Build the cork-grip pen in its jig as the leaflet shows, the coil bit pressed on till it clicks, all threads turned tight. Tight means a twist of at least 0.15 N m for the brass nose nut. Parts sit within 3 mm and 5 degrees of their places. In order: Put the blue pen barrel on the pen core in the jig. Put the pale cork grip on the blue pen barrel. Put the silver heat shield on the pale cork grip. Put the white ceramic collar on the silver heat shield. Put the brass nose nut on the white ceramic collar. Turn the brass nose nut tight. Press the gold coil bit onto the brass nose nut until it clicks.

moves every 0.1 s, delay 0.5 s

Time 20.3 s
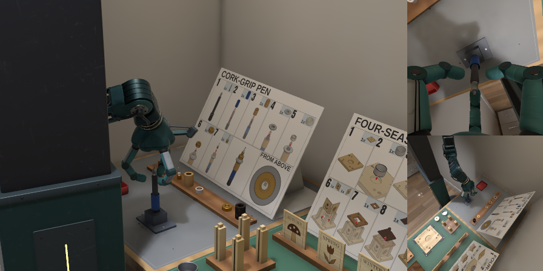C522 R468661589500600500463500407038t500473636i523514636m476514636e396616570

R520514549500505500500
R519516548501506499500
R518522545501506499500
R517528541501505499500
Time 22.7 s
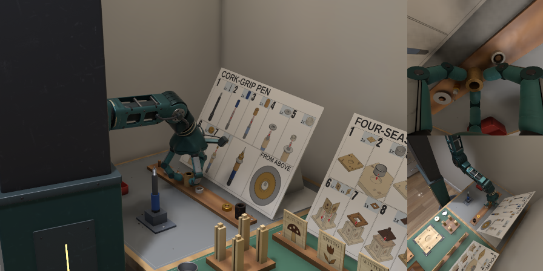C522 R487687635500600500442500418030t500476636i520512636m480512636e425614584

Rt500504500i495497500m504497500
Rt500500499i497498498m502499499
Rt500503497i494497495m505497496
Rt500505495i491495492m509495493
Ri492495494
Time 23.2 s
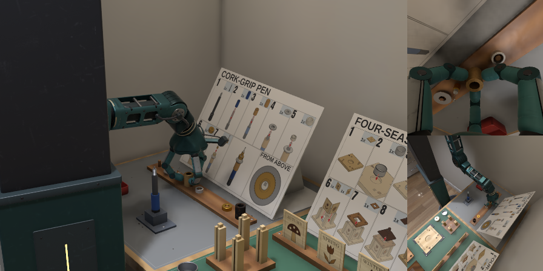C522 R487687635500600500442500418024t500479637i517510637m482510637e425614584

hold
Rm507496495
hold
hold
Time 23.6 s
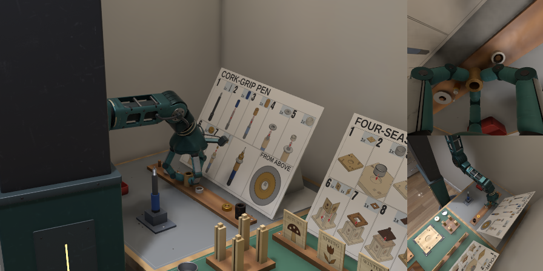C522 R487687635500600500442500418021t500480637i515509637m483510637e425614584

R500494500
R500486500
R500474500
R499464500
R498456497
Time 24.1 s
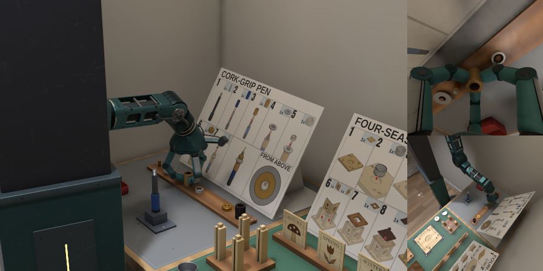C522 R487687635500600500442500418020t500481635i515509636m484509636e425614584

R497453494
R495452487
R493455480
R489462472
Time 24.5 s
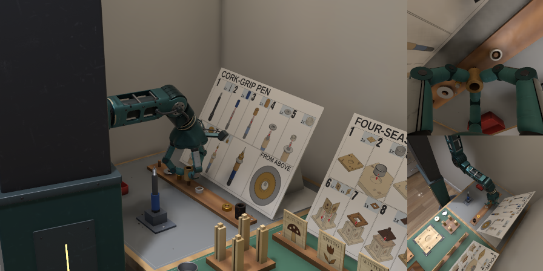C522 R487681635500600500442500418020t500481635i515509636m484509635e424614583

R486469465
R483478459
R482485456
R481491454
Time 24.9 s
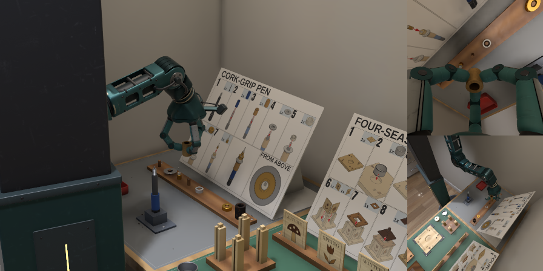C522 R486662633501600501442501418020t500481635i515509636m484509635e422615581

R481495453
R482497454
R483497457
R487498466
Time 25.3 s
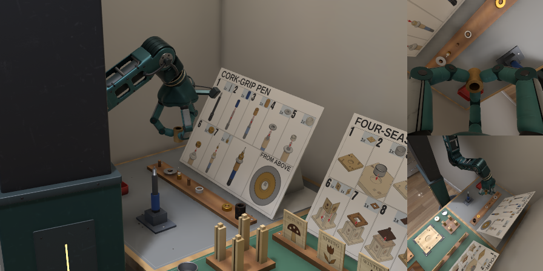C522 R480648619501600501442501418020t500481635i515509636m484509635e416616576

R491499478
R496500489
hold
hold
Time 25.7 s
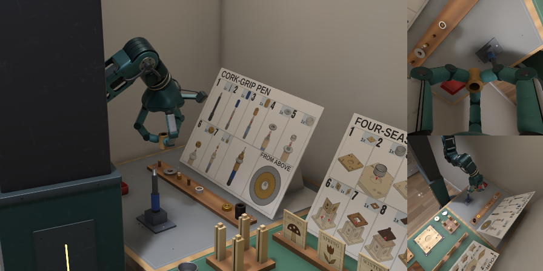C522 R473645600500600501442501418020t500481635i515509636m484509635e405617570

hold
R500507500
R500514500
R499523500
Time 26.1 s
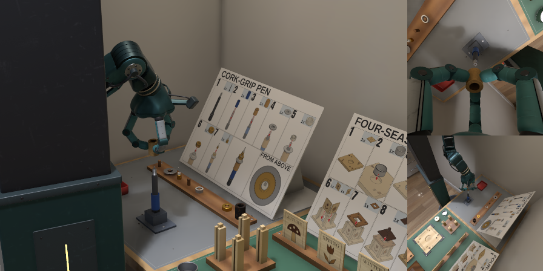C522 R468644589500600501442501418020t500481635i515509636m484509635e399616570

R500529500
R500533500
R500532500t500504498m507495495
R499531499
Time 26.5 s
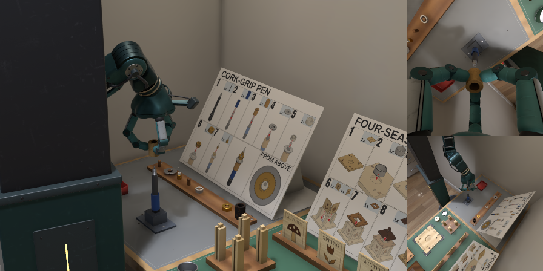C522 R469645589500600500442500418020t500481635i515509636m484509635e399616570

R500528499
R500521500
R500513500
R500506500m507495496
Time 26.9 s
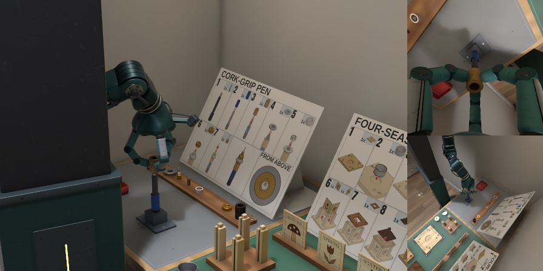C522 R469657589500600500442500418020t500481635i515509636m484509635e395616569

Rm507495496
Ri493495495m507494496
Ri493495494m507494495
Rt500503499i494496496m505496497
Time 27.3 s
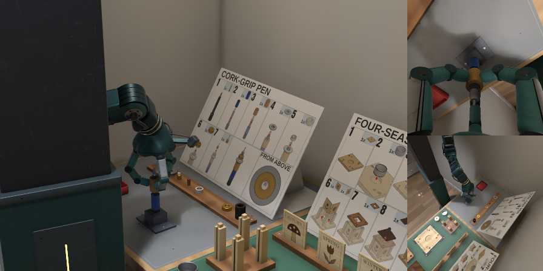C522 R468668589500600500442500418020t500481636i515509636m484509635e393616569

Rt500501500i498499499m502498499
Rt500499500i501500500m499500500
Rt500499500m499501500
Rt500498500i501501500m498501500
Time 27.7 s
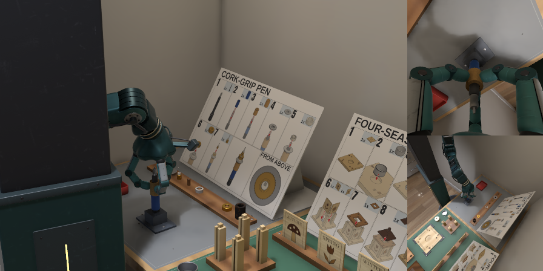C522 R468670589500600500442500418020t500481636i515509636m484509635e393616569

Rt500497500i502501500m498501500
Rt500496500i503502500m497502500
Rt500498500m498501500
Ri503502500
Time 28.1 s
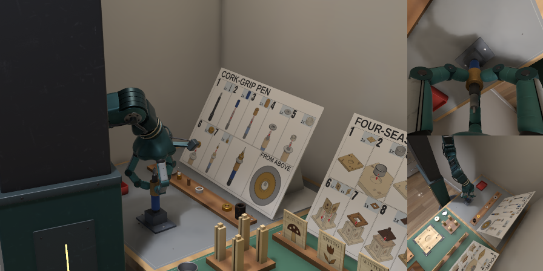C522 R468670589500600500442500418023t500480636i516509636m483510636e393616569

hold
R500498500t500498500i503502500m498501500
R500492500t500493500i507504500m493504500
R500482500500499500500t500492500i507504500m492504500
R500468501500495500500
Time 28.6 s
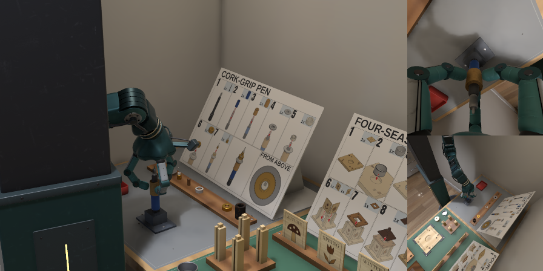C522 R468670589500600500442500418029t500476636i519511636m480512636e392616569

R500459503500491500500i503502500
R502465517500489500500
R503478533500488501500
R504493545499488501500
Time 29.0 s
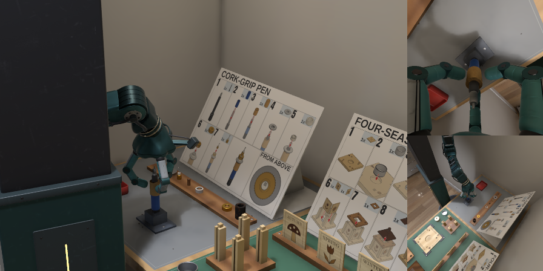C522 R468667589500600500442500418038t500472636i523514636m477514636e393616569

R504505550500488501500
R504511551501488500500
R504512551501488500500
R504512551501488500500
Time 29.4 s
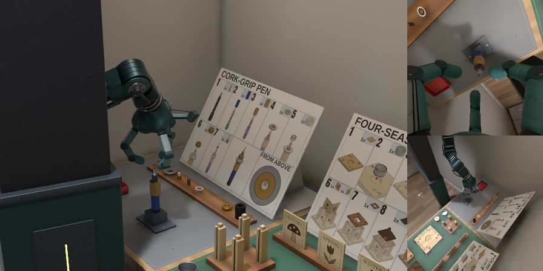C522 R469653594501600500453500412048t500468636i528516636m472516636e397616569

R505512551501489500500
R505513551501489500500
R504515551501488500500
R504521547501488500500
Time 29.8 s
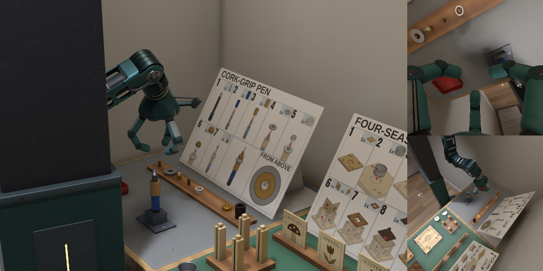C522 R470655614500600499470499405048t500468636i528516636m472516636e407617571

R504528542501488500500
R503536533501488500500
R502541523502489500500
R501535512502493499500
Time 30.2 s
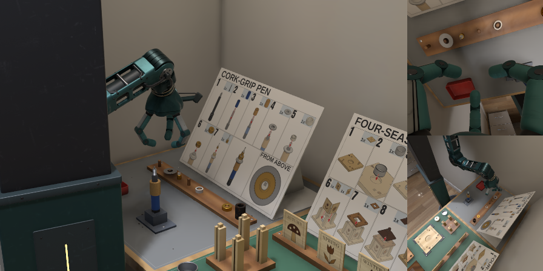C522 R472660635500600499486499401048t500468636i528516636m472516636e417616578

R501525504
R500513500
R501505499
hold
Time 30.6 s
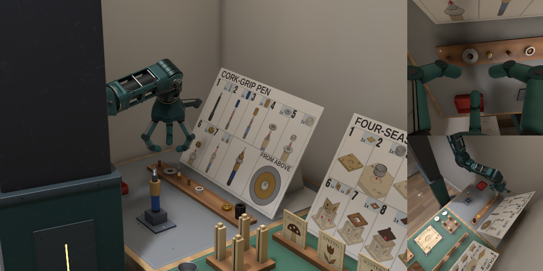C522 R473673652499600498504498400048t500468636i528516636m472516636e426612589

hold
R500508500t500502500i498499500m502499500
R500516500t500501500i498499499m503498499
R500518501i498499500m502499500
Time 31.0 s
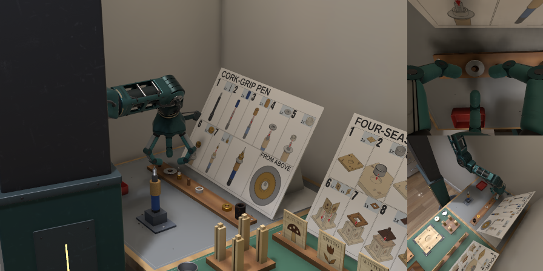C522 R474681654500600500508500400048t500468636i528516636m472516636e428611592

R500515500i498499500
R500510500t500502499i496498499m503498499
Rt500499500i499500500m500500501
R500500500t500502499i497498499m503498499
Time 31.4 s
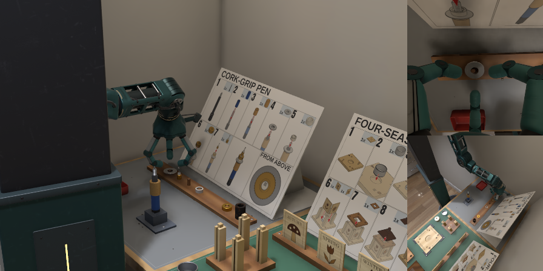C522 R474684654500600500508500400046t500469636i527516636m473516636e428611592

Rt500503501i499499501m501499501
Rt500505501i497498501m504498501
Rt500505501i497498501
Rt500504500i496498500m504498500
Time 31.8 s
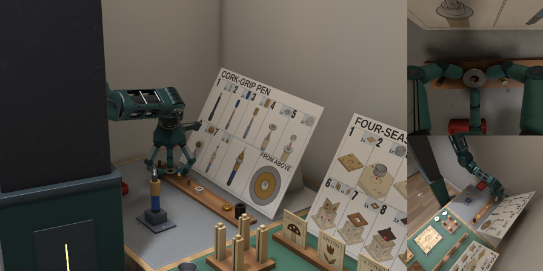C522 R474689654500600500508500400041t500470636i524514636m475514636e430610593

Rt500504500i496497500m505497500
Rt500499500i499500500m501499500
Rt500501499i497498498m503498498
Rt500502498i496498497m505497497
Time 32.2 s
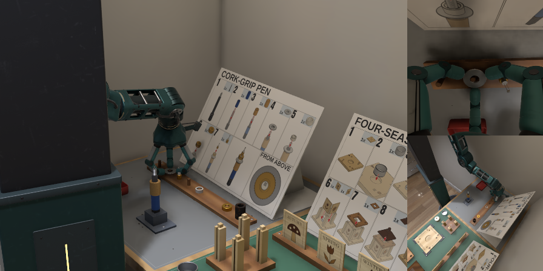C522 R474689654500600500508500400036t500473636i522513636m477513637e430610593

Rt500502498m504498497
hold
hold
R500496500
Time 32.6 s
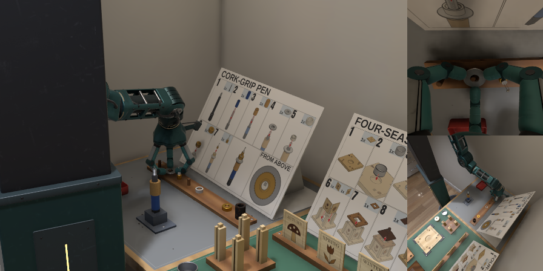C522 R474689654500600500508500400031t500475637i520512637m479512637e430610593

R500490500
R500480500
R500470500
R500458498500501501500
R499450495500503501500
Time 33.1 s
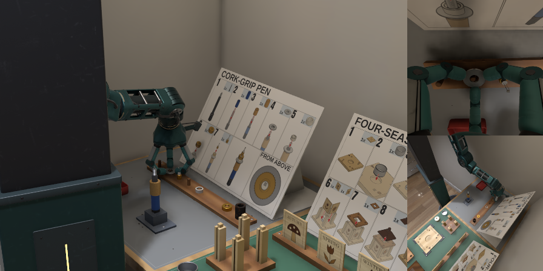C522 R474689654500600500508500400031t500475636i520511636m480512636e430610593

R499449487499503500500
R498451479499503500500
R498458469499503501500
R497466460499503501500
